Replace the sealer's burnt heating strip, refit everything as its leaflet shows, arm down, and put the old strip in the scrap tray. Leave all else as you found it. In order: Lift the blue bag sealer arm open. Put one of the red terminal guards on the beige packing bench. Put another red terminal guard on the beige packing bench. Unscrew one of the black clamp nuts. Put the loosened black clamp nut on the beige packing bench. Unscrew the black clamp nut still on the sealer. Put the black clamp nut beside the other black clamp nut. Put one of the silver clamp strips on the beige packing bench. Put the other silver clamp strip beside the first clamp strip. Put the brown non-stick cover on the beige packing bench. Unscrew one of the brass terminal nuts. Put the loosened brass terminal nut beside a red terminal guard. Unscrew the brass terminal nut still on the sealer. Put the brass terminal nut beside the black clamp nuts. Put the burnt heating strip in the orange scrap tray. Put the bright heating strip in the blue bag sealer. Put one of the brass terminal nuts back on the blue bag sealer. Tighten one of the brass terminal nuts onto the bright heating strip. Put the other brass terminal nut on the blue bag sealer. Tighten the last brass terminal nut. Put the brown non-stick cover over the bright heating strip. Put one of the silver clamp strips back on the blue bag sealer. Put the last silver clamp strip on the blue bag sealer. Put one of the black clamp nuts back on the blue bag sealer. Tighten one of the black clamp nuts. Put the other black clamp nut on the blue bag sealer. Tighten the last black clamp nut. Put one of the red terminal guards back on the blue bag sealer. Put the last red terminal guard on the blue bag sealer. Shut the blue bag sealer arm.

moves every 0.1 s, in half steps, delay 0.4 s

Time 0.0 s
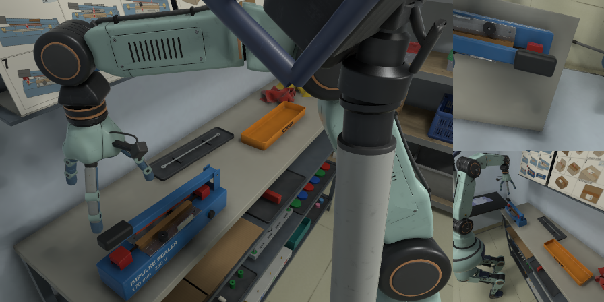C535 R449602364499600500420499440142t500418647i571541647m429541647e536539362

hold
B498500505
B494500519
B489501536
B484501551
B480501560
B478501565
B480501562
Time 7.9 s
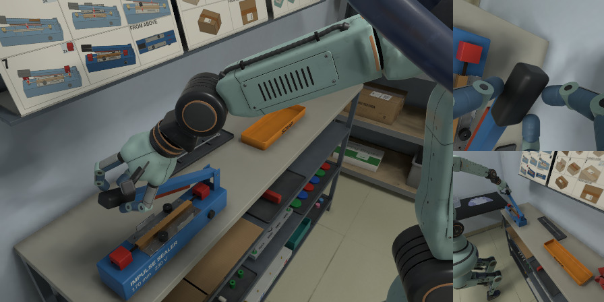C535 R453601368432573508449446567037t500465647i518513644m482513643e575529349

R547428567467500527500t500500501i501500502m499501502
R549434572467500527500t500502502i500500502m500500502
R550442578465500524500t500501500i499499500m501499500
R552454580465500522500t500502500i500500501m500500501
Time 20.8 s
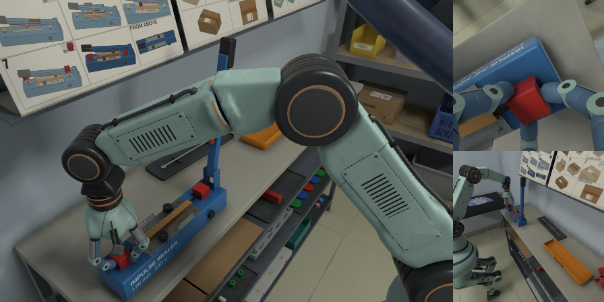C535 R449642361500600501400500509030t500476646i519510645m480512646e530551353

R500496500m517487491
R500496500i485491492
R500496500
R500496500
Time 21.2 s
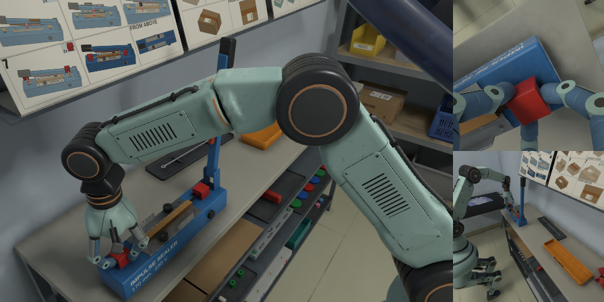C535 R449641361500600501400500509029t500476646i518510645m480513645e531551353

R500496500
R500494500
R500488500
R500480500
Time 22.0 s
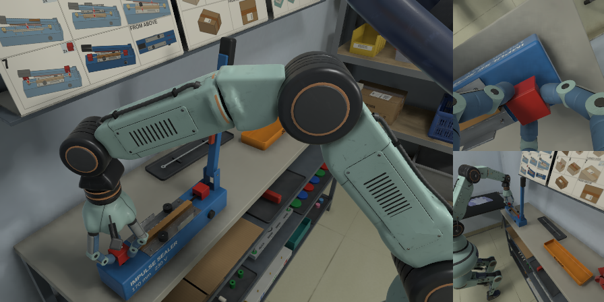C535 R449638361500600501400500509029t500476646i518510645m480512646e531550353

hold
hold
R489492513
R475490529500500502500
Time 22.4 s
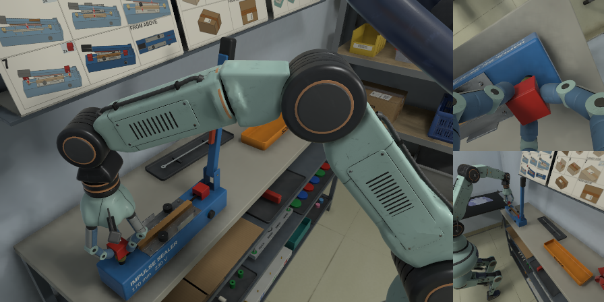C535 R449634361500600501400500509029t500476646i518510645m480512646e532549352

R460506550
R449526565502500502500
R444542569t500517492m518485489
R447550567502498502500t500520491i482489490m521483487
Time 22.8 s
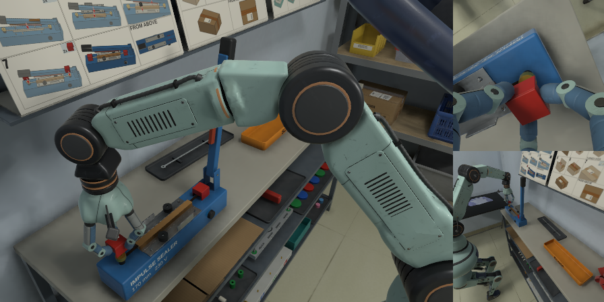C535 R447633363499600501400499509030t500476646i518510645m480512646e532550353

R453560559t500522490i480488489m523482485
R460568550500498500500t500523489i479487488m525481484
R475564531
R488552515498500498500
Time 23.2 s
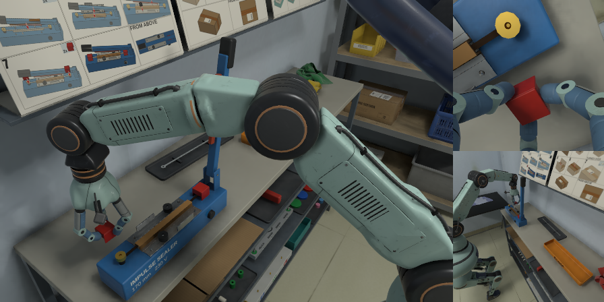C535 R437639377499600501400499509029t500476646i518510645m480512646e522560358

R498538504t500520490i483489490m522483486
R500528502t500516493i488491494m517485490
R500516500502500502500
hold
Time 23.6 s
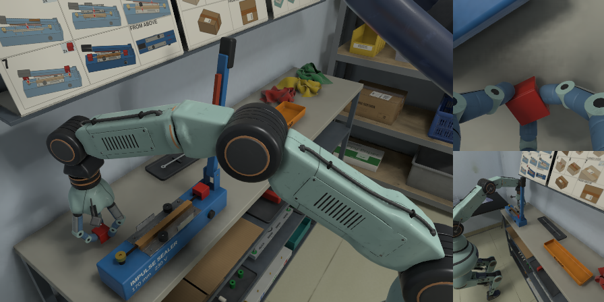C535 R430653386500600501400500508029t500476646i517510645m480512646e513575363

Rt500518492i486491492m518484489
Rt500516493i487491493m517485490
Rt500513494i489493494m514488492
Rt500505499i496498499m505496498
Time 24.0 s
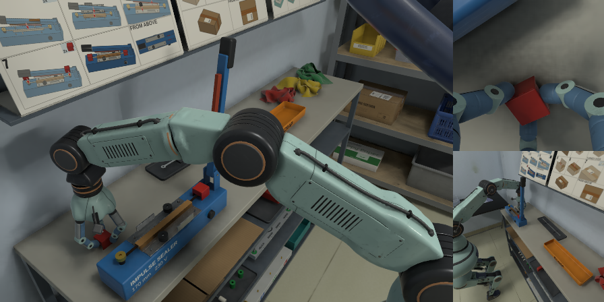C535 R429657386499600501400499508029t500476646i518510645m479512646e511578364

Rt500499500i501501500m499501500
Rt500497500i503502500m497502500
R500504500t500495500i504502500m496502500
Rt500487500i514508501m489506500
Rt500489500i512507501
Rt500493500m493504500
Rt500499500
hold
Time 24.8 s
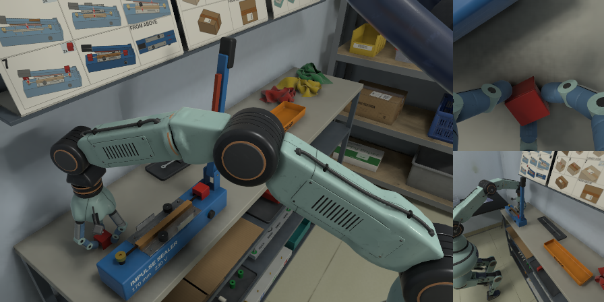C535 R429658386499600501400499508036t500473646i520512645m477514646e512577364

hold
hold
R500478500
R500454500
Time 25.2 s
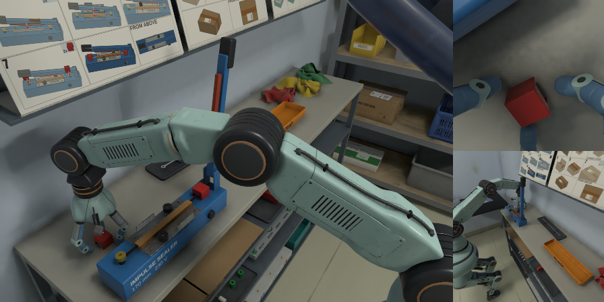C535 R429658386499600501400499508058t500463646i532519646m468519646e512577364

R508434503
R519422510502500502500
R544426521504500502500
R569438531
R584460541502502498500
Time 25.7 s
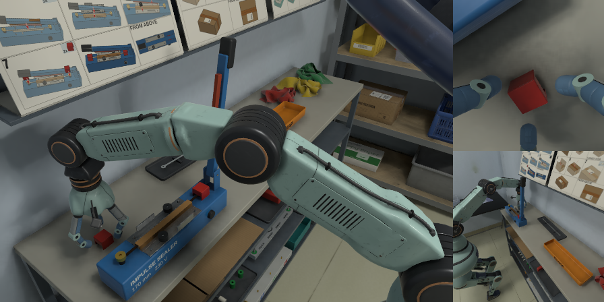C535 R430651386499600501400499508058t500463646i532519646m468519646e512576363

R592480546502502496500
R594492546
R596494544500500496500
R596492544503502494500
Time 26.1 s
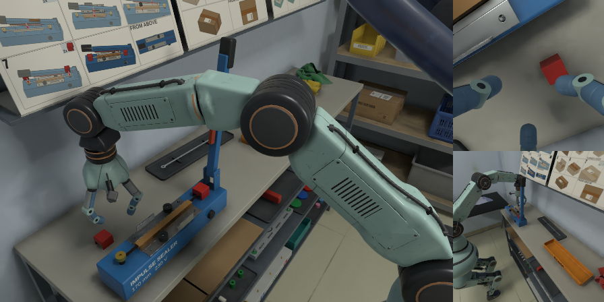C535 R441637392498600503400497508058t500463646i532519646m468519646e522563364

R594494546
R592494544500500496500
R588494542500500496500
R571496534
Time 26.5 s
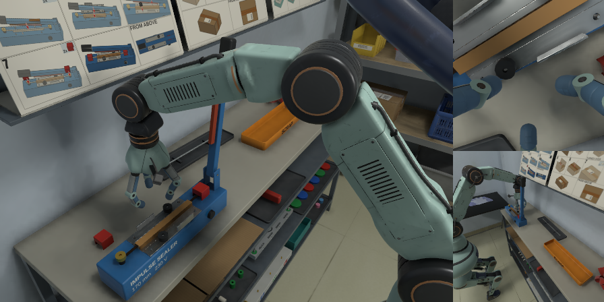C535 R462635402500600504400499509058t500463646i532519646m468519646e536550365

R550498523502502496500
R525498513
R506498503500500498500
R500500500
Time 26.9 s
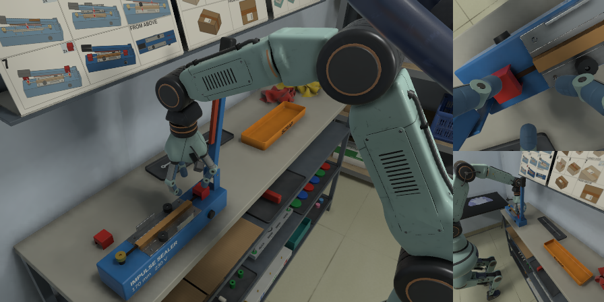C535 R481634411501600505400501509058t500463646i532519646m468519646e548542365

hold
R500502500t500503500i497498500m503498500
R498510500t500508499i490494498m510495498
R498520500t500502500i498499500m503499500
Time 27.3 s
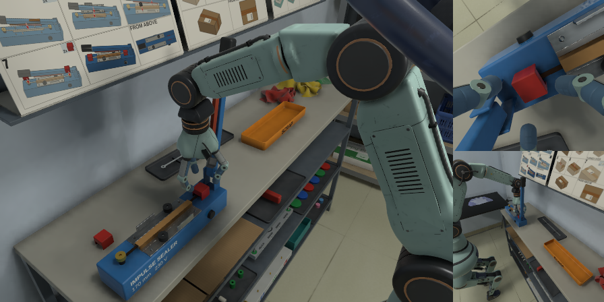C535 R486633413503600506401502510058t500463646i532519646m468519646e552540365

R498526498t500510497i488493496m512493496
R498528498t500498501i503502501m497501501
R500524500
R500518500
Rm497502501
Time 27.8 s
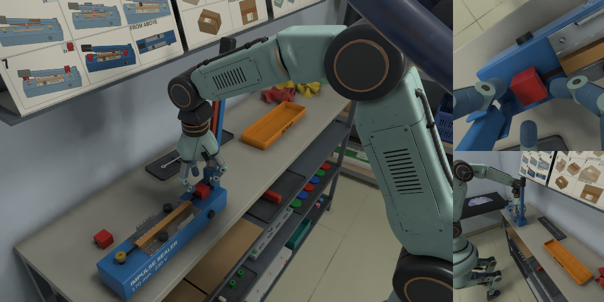C535 R486636413503600506401502510046t500468646i526515646m474516645e551541365

Rt500499500
hold
hold
Rt500513500i490494500m510494500
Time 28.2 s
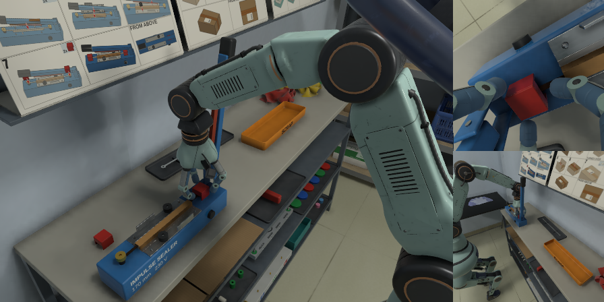C535 R486641413503600506401503510049t500467647i528516646m472516646e549542366

Rt500512500
Rt500513500i490494500m510494500
Rt500501500i496497500m502499500
Rt500503499i499500500m502499499
Rt500511495i490494495m513492494
Rt500520491i480489489m523486488
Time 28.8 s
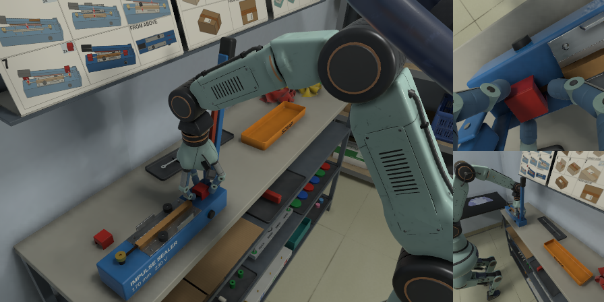C535 R486641413503600506401502510037t500475647i523513647m477513647e549542366

Rt500525487i475485483m529482482
Rt500522489i479488487m525484485
R500496502t500523489i479487486m526483484
R500494502t500521490i481489488m524483485
R500496500t500519491i483490490m521484487
